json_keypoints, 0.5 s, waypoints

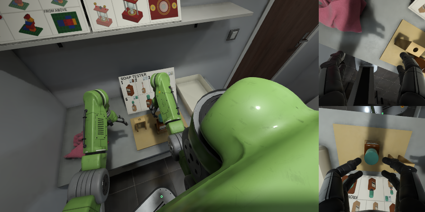R 445 -375 1005, 0 0 -100, 29 96 0, 48, tips 18 -32 146, 18 32 146, -18 32 146, -18 -32 146. L 522 -93 1021, 0 0 -100, 0 -100 0, 126, tips 18 74 147, 18 -74 147, -18 -74 147, -18 74 147. Base. Camera 90 -52 1677, 46 -41 -79, -66 -75 0
{"right": {"points": [445.6, -374.5, 1125.0, 435.4, -407.2, 1005.0, 455.3, -342.3, 1004.9], "thumb": [18.5, -31.6, 146.3], "index": [18.4, 32.2, 146.4], "middle": [-18.4, 31.8, 146.4], "ring": [-18.4, -31.9, 146.3]}, "left": {"points": [521.9, -93.8, 1140.9, 521.6, -166.5, 1020.7, 521.6, -20.4, 1021.1], "thumb": [18.4, 74.0, 146.6], "index": [18.4, -74.1, 146.5], "middle": [-18.4, -74.1, 146.5], "ring": [-18.4, 74.1, 146.5]}, "base": [0.0, 0.0, 0.000]}

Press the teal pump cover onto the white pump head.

{"right": {"points": [443.8, -381.8, 1146.6, 430.8, -423.4, 1026.7, 456.2, -340.6, 1026.5], "thumb": [18.5, -42.5, 146.3], "index": [18.4, 42.4, 146.4], "middle": [-18.4, 42.2, 146.4], "ring": [-18.4, -42.2, 146.3]}, "left": {"points": [522.1, -93.8, 1141.4, 521.9, -166.7, 1021.3, 521.9, -20.6, 1021.5]}, "base": [0.1, -0.1, 0.000]}
